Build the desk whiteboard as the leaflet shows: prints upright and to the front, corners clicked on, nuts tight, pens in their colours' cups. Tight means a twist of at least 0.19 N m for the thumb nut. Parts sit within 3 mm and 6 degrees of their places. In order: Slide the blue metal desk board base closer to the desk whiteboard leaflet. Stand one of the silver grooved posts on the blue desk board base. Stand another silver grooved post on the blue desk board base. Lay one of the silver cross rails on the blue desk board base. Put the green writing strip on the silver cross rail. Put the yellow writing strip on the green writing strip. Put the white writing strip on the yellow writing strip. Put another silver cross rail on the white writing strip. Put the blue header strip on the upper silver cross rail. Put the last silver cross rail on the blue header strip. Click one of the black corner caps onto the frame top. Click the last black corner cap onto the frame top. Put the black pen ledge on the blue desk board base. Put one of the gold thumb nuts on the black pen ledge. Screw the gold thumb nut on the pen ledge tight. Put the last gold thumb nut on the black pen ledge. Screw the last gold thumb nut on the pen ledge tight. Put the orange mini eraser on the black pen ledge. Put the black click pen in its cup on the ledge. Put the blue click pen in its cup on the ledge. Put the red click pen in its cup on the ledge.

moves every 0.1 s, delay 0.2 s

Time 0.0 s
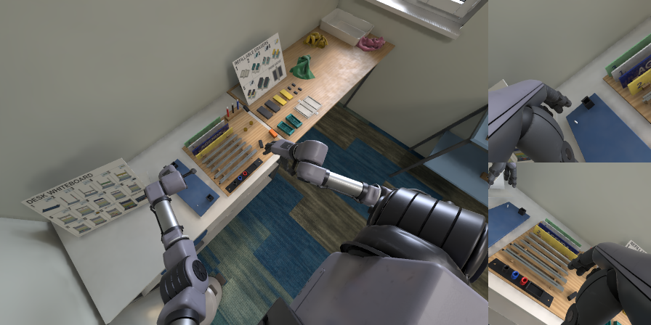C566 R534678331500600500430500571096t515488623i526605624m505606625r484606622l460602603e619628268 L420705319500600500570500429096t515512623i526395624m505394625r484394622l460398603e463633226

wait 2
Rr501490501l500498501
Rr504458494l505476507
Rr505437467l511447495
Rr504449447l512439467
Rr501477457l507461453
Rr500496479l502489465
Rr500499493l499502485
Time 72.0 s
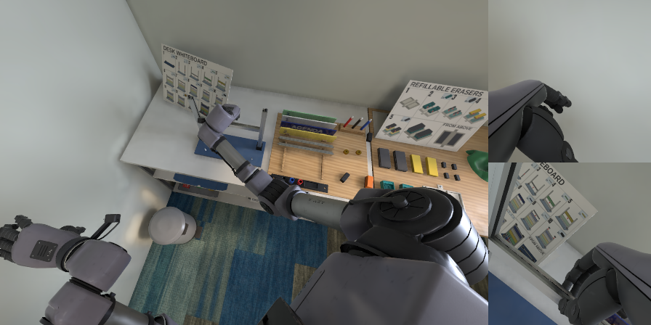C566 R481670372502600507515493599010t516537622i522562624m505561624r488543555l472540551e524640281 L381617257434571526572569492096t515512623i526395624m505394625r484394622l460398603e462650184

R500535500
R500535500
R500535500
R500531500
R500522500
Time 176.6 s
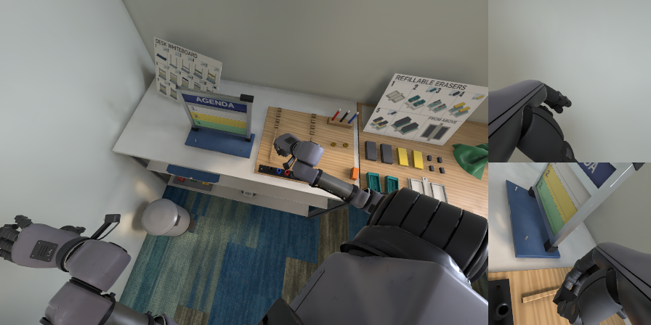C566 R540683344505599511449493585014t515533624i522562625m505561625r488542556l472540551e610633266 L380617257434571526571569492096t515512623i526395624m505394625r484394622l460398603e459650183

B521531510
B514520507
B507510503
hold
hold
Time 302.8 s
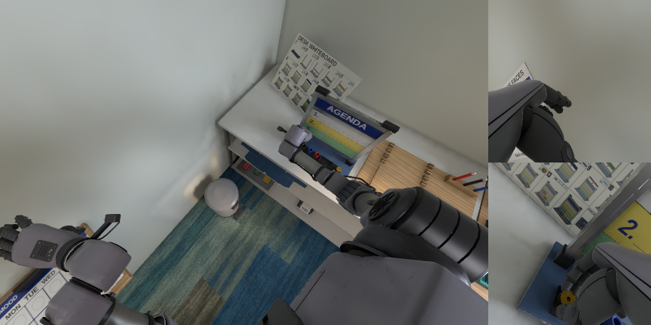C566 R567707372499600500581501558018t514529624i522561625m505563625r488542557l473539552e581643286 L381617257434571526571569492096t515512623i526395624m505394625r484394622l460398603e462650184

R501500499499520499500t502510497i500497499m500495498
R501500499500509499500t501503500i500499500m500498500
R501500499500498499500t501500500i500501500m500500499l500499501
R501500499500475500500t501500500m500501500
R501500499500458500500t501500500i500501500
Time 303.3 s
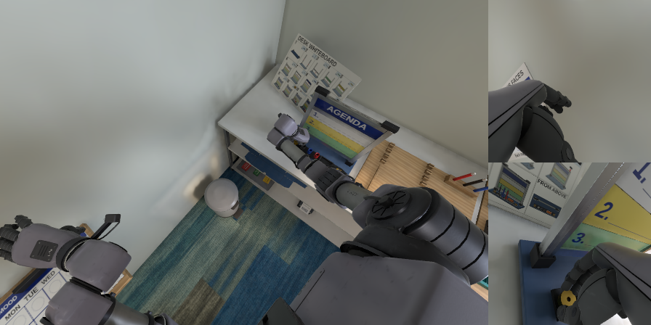C566 R567707372500600500598500517020t513528625i522562625m505564626r488543556l472540551e572643292 L381617257434571526572569492096t515512623i526395624m505394625r484394622l460398603e462650184

R500500499500464500500t500499500i500501500m500501500
R500500501500479500500t499498499i500503500m500503500
R499500501500491501500t500495499i501508500m500506500r500499504l500499502
R500500500t501502499i500499500m500497500r500497510l500498508
Rt502501500m500494500
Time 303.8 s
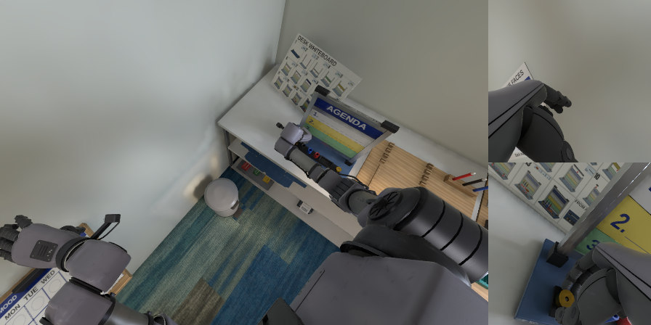C566 R567707372500600500578500562026t513525624i522565625m505567625r488543556l472539552e585643284 L381617257434571526572569492096t515512623i526395624m505394625r484394622l460398603e462650184

Rt501500500i499491500m500490500r500499506
Ri500496500m500495500
Ri500495500m500499500
R499500500t501509499i500496499m500496498l500500499
Rt502525493i499489496m500489494r500500498l500500498
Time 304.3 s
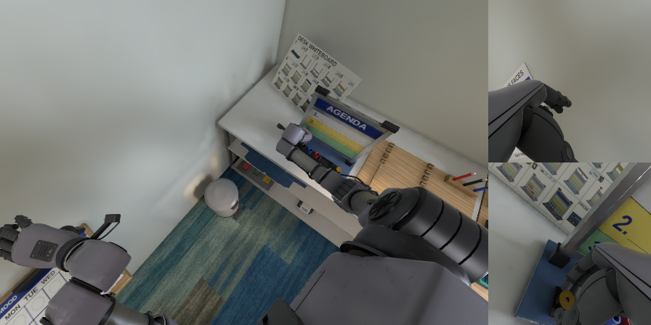C566 R567707372500600500577500563023t515524624i522561625m505561626r489540566l473537560e585643283 L381617257434571526572569492096t515512623i526395624m505394625r484394622l460398603e462650184

Rt504537485i499483492m500482490r500500497l500500497
R499500500500501500500t504534486m500483491
R500499500500508500500t503525491i499488495m500487494r500500497l500500497
R500499500500516500500t504527490i499487495m500486493r500500497
R500500500500520499500t505530488i499485494m500484492l500500498
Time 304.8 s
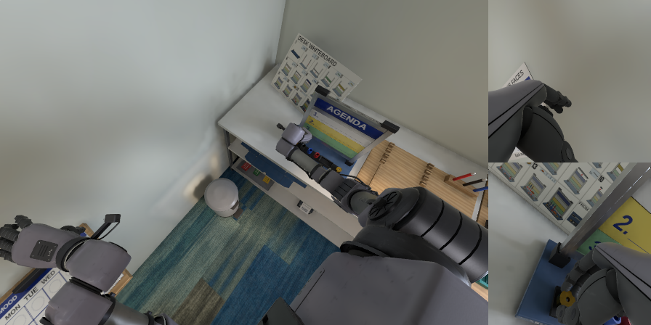C566 R567707372500600500578500562017t514528624i522560625m505560625r489540563l473537557e584643284 L381617257434571526572569492096t515512623i526395624m505394625r484394622l460398603e462650184

R500500500500521499500t505534485i499483493m500481490r500500497l500500498
R500499499500521500500t505535484i499483492m500480489l500501498
R500499499500519500500r500501497l500501498
R500500499500515500500i499483493l500501498
R500499498499511500500
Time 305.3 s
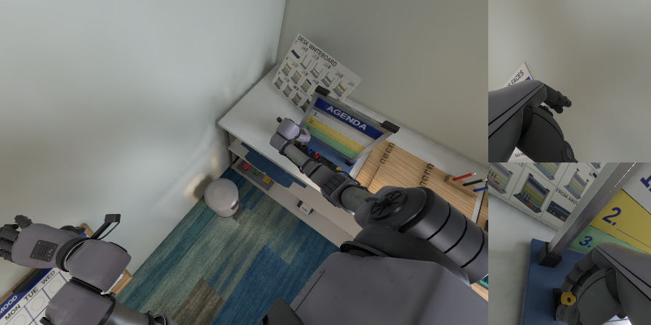C566 R567707372500600500595500530016t514529623i522559624m505562625r489540559l473538553e574643290 L381617257434571526572569492096t515512623i526395624m505394625r484394622l460398603e462650184

R500499498499507500500t507534484i499484493m500479489r500501499l500501499
hold
R500500498500501500500
Rt507534485r500501499l500501499
hold
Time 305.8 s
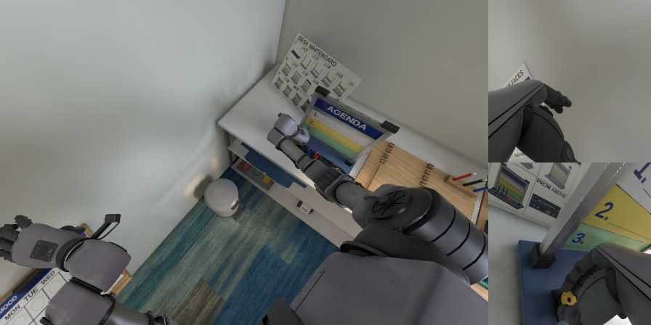C566 R567707372500600500599500517016t513529623i522559624m505562625r488542556l472539552e571642292 L381617257434571526572569492096t515512623i526395624m505394625r484394622l460398603e462650184

hold
R500500499
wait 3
Rt506529489i499487495m500482491
Rt502511497i500495498m500493497
Rt500499500i500501500m500500501
Rm500501500
hold
Rt500500499i500500499m500500499
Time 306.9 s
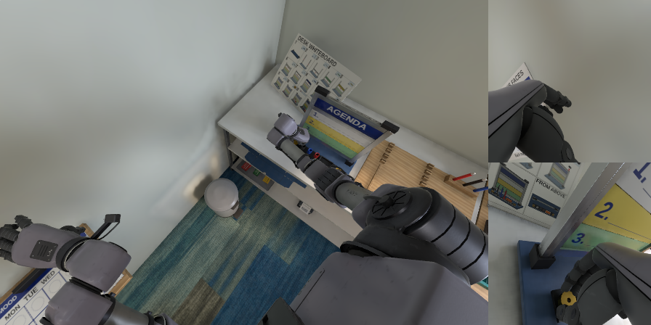C566 R567707372500600500599500517020t514527624i522560625m505563626r488543556l472540551e571642292 L381617257434571526572569492096t515512623i526395624m505394625r484394622l460398603e462650184

Rt500498500i500502500m500502500
Rt500495500i501507500m500507499r500499502l500499502
Rt501494501i501510501m500508500r500498506l500499504
Rt501497501m500505500r500498508l500499504
Ri500503500r500498506l500499505
Rt500501500r500499504l500499504
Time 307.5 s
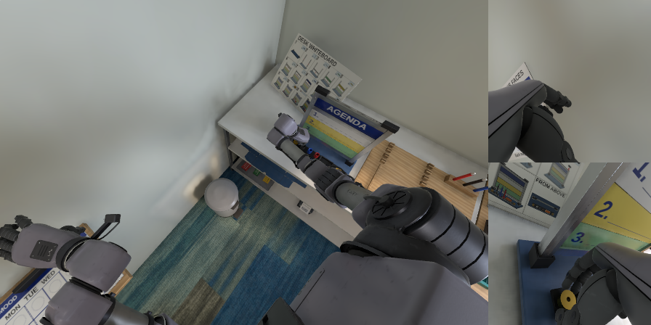C566 R567707372500600500599500517031t514523624i522567625m505570625r488542558l473539553e572642292 L381617257434571526572569492096t515512623i526395624m505394625r484394622l460398603e462650184

Rt500501500r500500503l500499504
hold
hold
R500500500500477500500
R500500499500456500500
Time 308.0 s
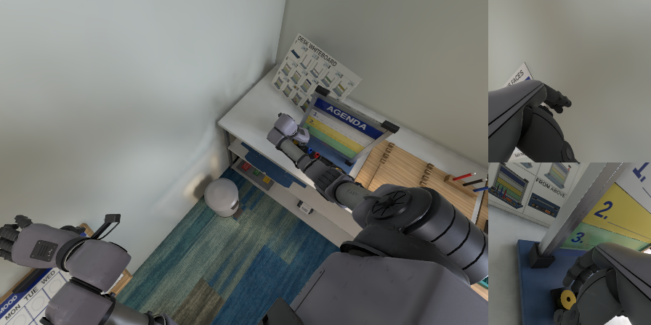C566 R567707372500600500599500517034t515522624i523570625m505571625r489540566l473538559e572642292 L381617257434571526572569492096t515512623i526395624m505394625r484394622l460398603e462650184

R501500496500461500500
R500499499500478500500
R498499502500490500500
Rt500501500m500498500
Rt500505500i500497500m500494500
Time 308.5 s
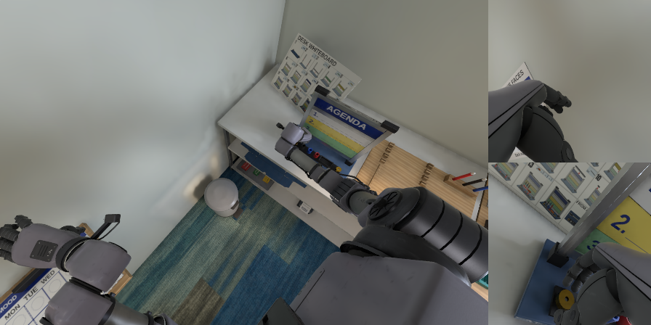C566 R567707372500600500578500563034t515522624i523570625m505571625r489540566l473538559e585643283 L381617257434571526572569492096t515512623i526395624m505394625r484394622l460398603e462650184

Rt500508500i499493500m500491500
Rt500511500i499490500m500490500
Rt500507500i499490500m500494499
Rt500498499i500496500m500499499
Rt501509497i500498499m500495498
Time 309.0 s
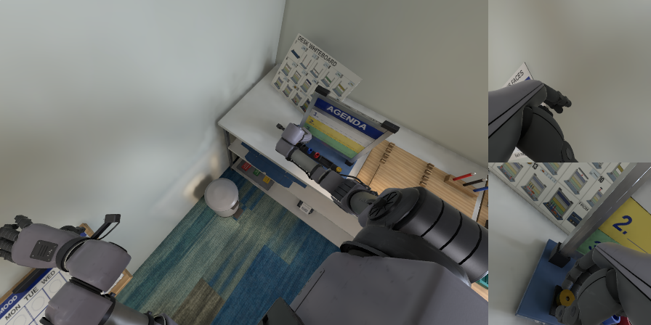C566 R567707372500600500577500563020t515528625i522563625m505563626r489540566l473538559e585643283 L381617257434571526572569492096t515512623i526395624m505394625r484394622l460398603e462650184

Rt503525491i499491496m500488495r500500497l500500498
R500500500t504537485i499485494m500483492
Rm500483492r500500497l500500497
R501499501500501500500t504535485i499484494m500483492r500500497
R501499501500507500500t504538482i499482493m500481491l500500498
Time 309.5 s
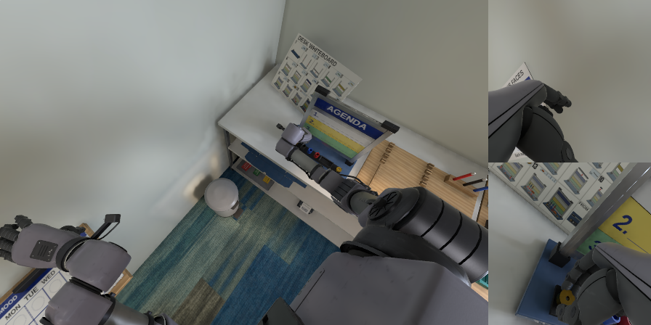C566 R567707371500600499577500563017t515530624i522562625m505562625r489540563l473538557e585643283 L381617257434571526572569492096t515512623i526395624m505394625r484394622l460398603e462650184

R501500501501515500500m500481490r500500497l500500498
R501500500500519500500t505539481r500500497l500500498
R501499500500521500500l500501498
R501499500500521500500t508538482m500480490r500501497l500501498
R501500499500519499500
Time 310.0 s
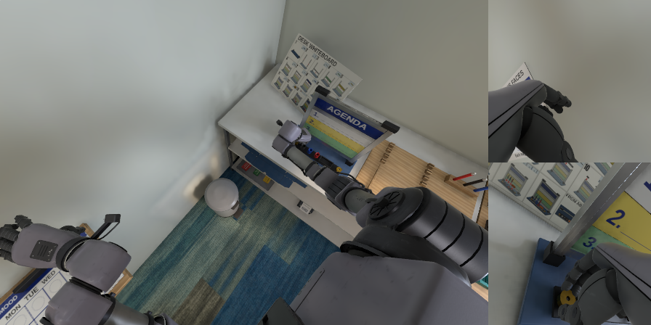C566 R567707372500600500591500541016t511530624i522561625m505562625r489540559l473538554e578644287 L381617257434571526571569492096t515512623i526395624m505394625r484394622l460398603e462650184

R501500499499515499500
R501500499499511500500t512537483i499485494m500480491r500501499l500501498
R501500498500507500500
R501500498500504500500t513536484i499486494m500481490r500502499
R501500499
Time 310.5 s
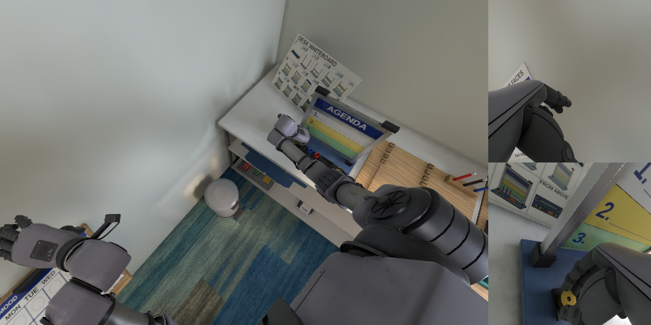C566 R567707372500600500598500518016t510530624i522560625m505562626r488542556l472539551e572643292 L381617257434571526572569492096t515512623i526395624m505394625r484394622l460398603e462650184

Rt512535485m500481491l500501500
Rt512535484m500482491
Rt512536483
Rt509528490i499489496m500486494
Rt503510498i500496499m500495498
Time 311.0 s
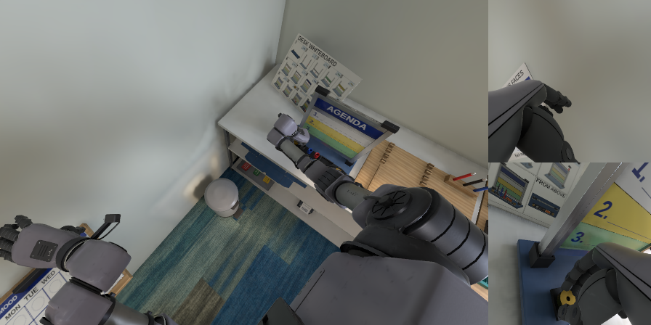C566 R567707372500600500599500517017t512530624i522561625m505562625r488543556l472540551e572643292 L381617257434571526572569492096t515512623i526395624m505394625r484394622l460398603e462650184

Rt499500500i500500499m500501500
Rt499500500i500501500
Rt500500499i500501500m500501500
Rt501500499i500501500
Rt501498500i500503500m500503500
Rt502494500i501508500m500506500r500499503l500499502
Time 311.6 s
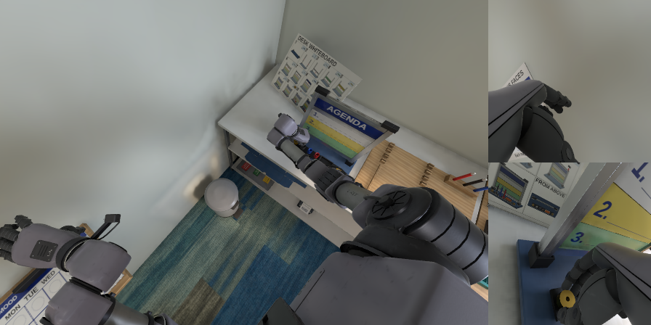C566 R567707372500600500599500517022t511527624i522563625m505564626r488543555l472540551e572642292 L381617257434571526572569492096t515512623i526395624m505394625r484394622l460398603e462650184

Rt503494500i501509500m500507499r500497506l501498505
Rt503497500i501506500r500497506l501497506
Rt502500500i500501501m500502500r500498506l500498505
Rr500500505l500499504
hold
Rr500500502
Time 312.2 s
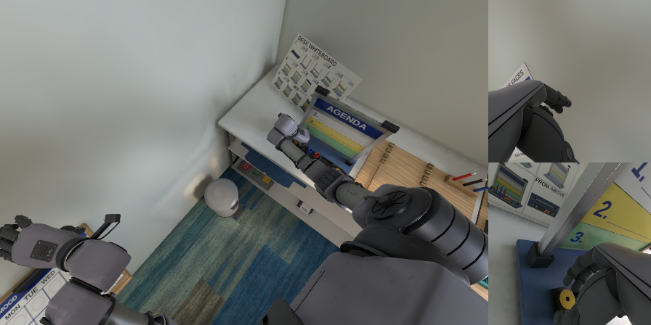C566 R567707372500600500599500517035t515522624i523571625m505571625r489540563l473537557e572642292 L381617257434571526572569492096t515512623i526395624m505394625r484394622l460398603e462650184

hold
R500498500i500501500
R500488498
R500477496501499500500t500499501i500502500m500501500
R498476487504495499500i500501500
